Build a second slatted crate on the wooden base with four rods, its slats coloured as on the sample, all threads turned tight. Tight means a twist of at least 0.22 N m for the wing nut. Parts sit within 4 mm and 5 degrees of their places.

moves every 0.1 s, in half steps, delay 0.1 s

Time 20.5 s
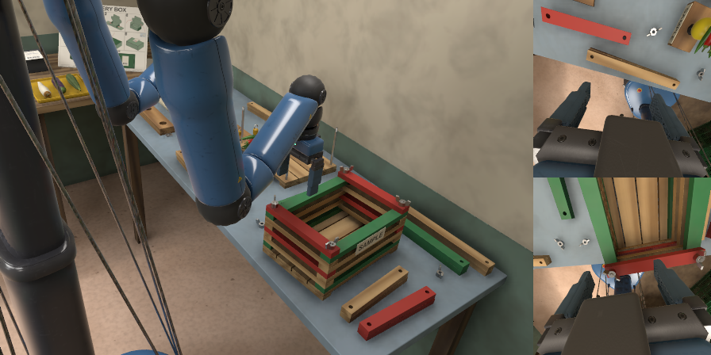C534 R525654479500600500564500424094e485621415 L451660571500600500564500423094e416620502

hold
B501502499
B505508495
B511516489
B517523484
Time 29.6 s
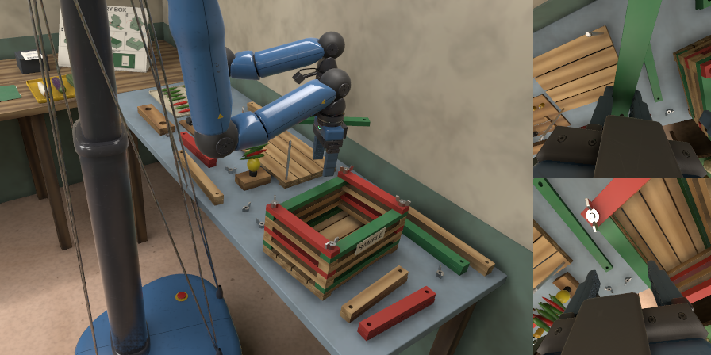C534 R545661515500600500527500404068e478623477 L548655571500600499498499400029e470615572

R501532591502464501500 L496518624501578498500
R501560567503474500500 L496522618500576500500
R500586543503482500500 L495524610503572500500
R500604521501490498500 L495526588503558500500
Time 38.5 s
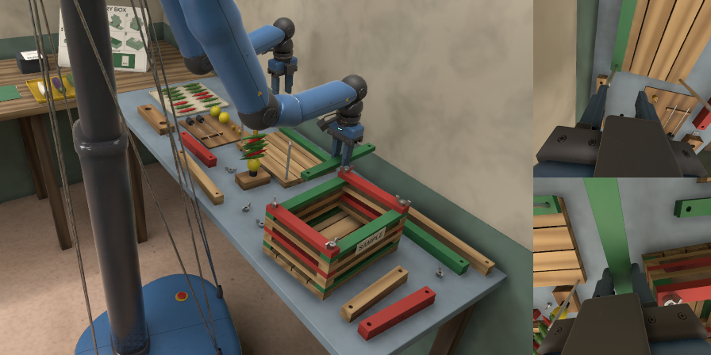C534 R563673544500600500566500425029e500614495 L521665641507600504420508440046e454619589

R452428540500462500500 L473554598507498495500
R429452558499446502500 L474566594507498495500
R411472569499434502500 L474572591505496494500
R403482575500428500500 L475574584505496494500
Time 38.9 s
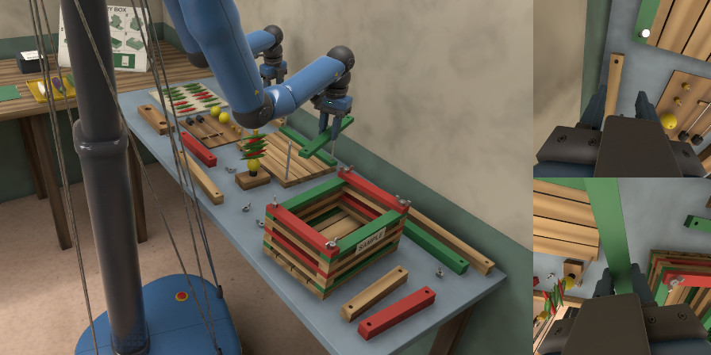C534 R550659554500600500587500451029e496615498 L515678662510599508422513439046e455617598

R401484578500426500500 L480570575504498495500
R401486578502426501500 L486560556505498497500
R402488577502426501500 L491548537
R405494573502428501500 L496532517
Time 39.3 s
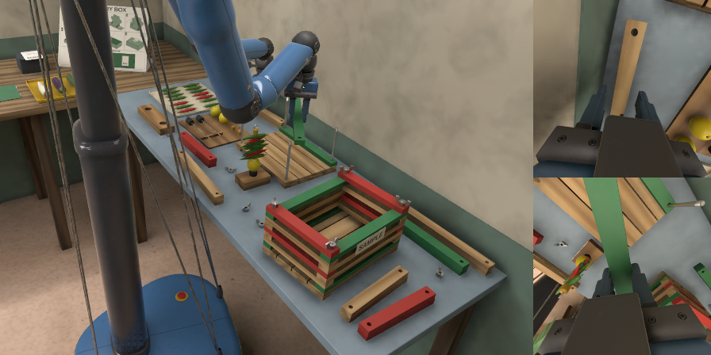C534 R528655571500600500600500506029e488615503 L510693677513599510424517438046e458612608

R411502569499432502500 L499516504501500498500
R427516556500446500500 L498508499
R446528541502462501500 L500502500
R470538522502478501500
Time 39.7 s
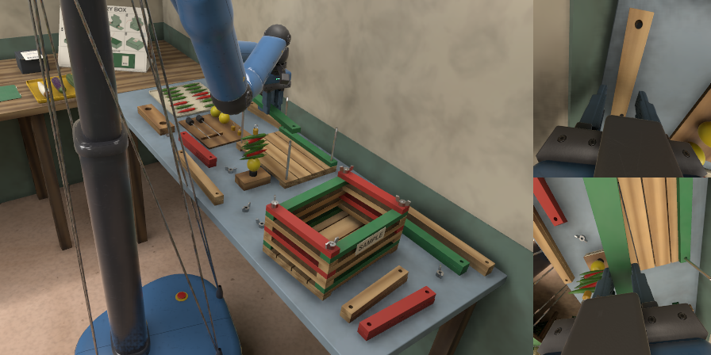C534 R510658585500600499586500550029e483613511 L510697679514598511424518438046e459610611

R488542511502490501500
R497534503
R500520500
R500510497
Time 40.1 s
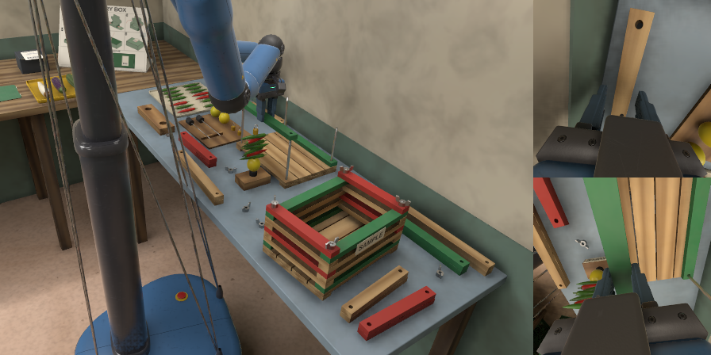C534 R507666587499600500582501557029e481612512 L510697679514598511424518438046e459610611

hold
R500498500
hold
hold
R501502498
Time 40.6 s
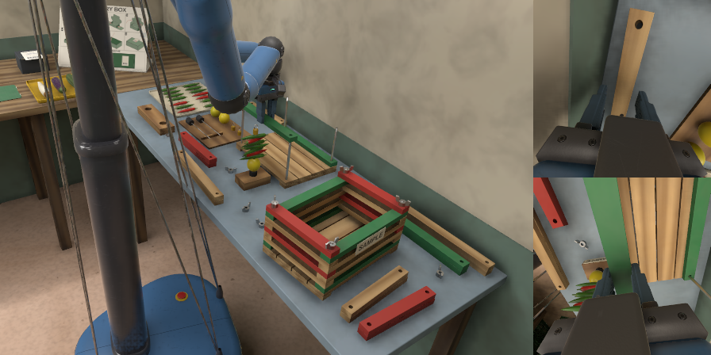C534 R507666587499600500582501557029e481613511 L510697679514598511424518438046e459610611

R503504500
R501512498
R500520500
R500522500
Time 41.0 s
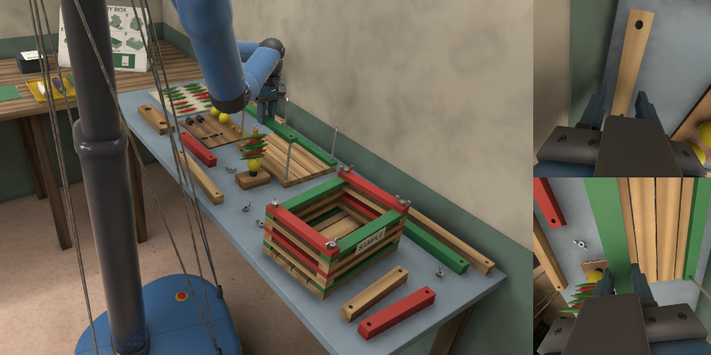C534 R507668587499600500582501557029e481613511 L510697679514598511424518438046e459610611

R500518500
R498510499
R498504499
hold
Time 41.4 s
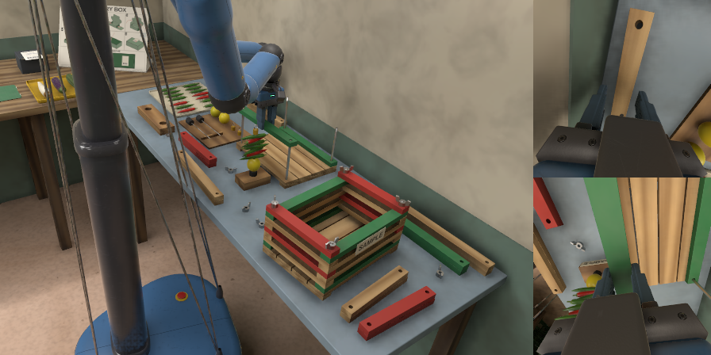C534 R507672587500600499582501557029e481612512 L510697679514598511424518438046e459610611

hold
R500490500506500502500
R500480500507500504500
hold
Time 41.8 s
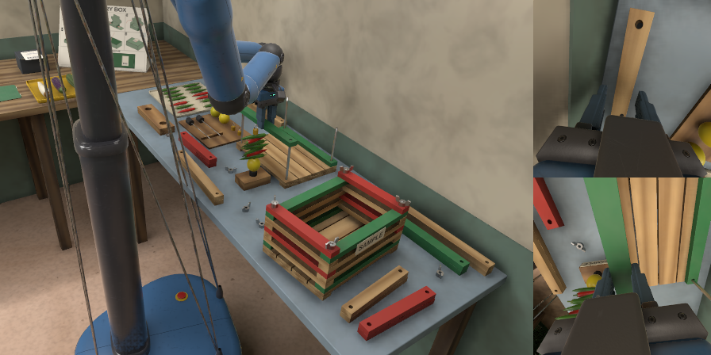C534 R507670587499600502582500557029e481613511 L510697679514598511424518438046e459610611

R500498500
R500510500
R500516500
R500512500
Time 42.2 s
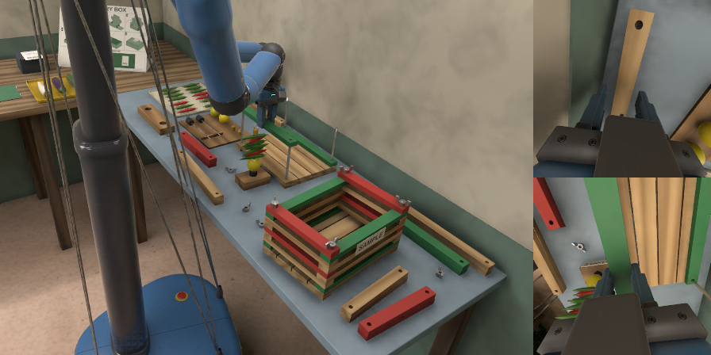C534 R507671587499600502582500557029e481613510 L510697679514598511424518438046e459610611

hold
hold
hold
R499490502505500504500
R499480502506500505500
